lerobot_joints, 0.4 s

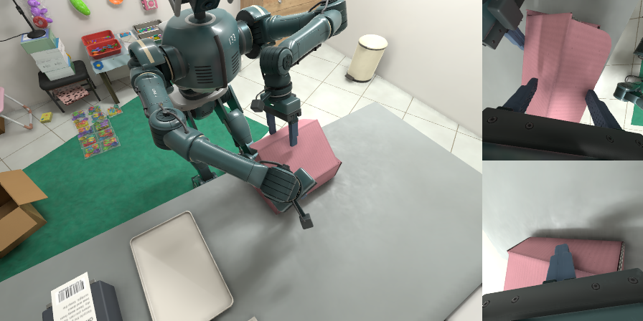R joints 94 14 -97 41 -51 76 24, 625 -49 64, -3 56 -83, -4 -83 -56, 0. L joints 115 13 -96 91 -83 85 -14, 480 -10 157, 30 -1 -95, -95 1 -30, 81. Torso joints 249. Base. Camera 807 -372 661, -51 34 -79, 57 82 -2
{"right_j1.pos": 93.7, "right_j2.pos": 13.5, "right_j3.pos": -97.3, "right_j4.pos": 40.7, "right_j5.pos": -50.9, "right_j6.pos": 75.9, "right_j7.pos": 24.2, "right_grip.pos": 0, "left_j1.pos": 114.7, "left_j2.pos": 12.9, "left_j3.pos": -96.3, "left_j4.pos": 90.5, "left_j5.pos": -82.7, "left_j6.pos": 84.9, "left_j7.pos": -13.7, "left_grip.pos": 73, "t1.pos": 249.4, "forward.pos": 0.0, "left.pos": 0.0, "turn_left.pos": 0.0}

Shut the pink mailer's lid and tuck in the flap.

{"right_j1.pos": 93.6, "right_j2.pos": 13.4, "right_j3.pos": -97.3, "right_j4.pos": 40.5, "right_j5.pos": -50.9, "right_j6.pos": 76.1, "right_j7.pos": 24.1, "right_grip.pos": 0, "left_j1.pos": 111.1, "left_j2.pos": 12.2, "left_j3.pos": -98.6, "left_j4.pos": 88.0, "left_j5.pos": -85.8, "left_j6.pos": 81.9, "left_j7.pos": -15.4, "left_grip.pos": 73, "t1.pos": 249.2, "forward.pos": 0.0, "left.pos": 0.0, "turn_left.pos": 0.0}
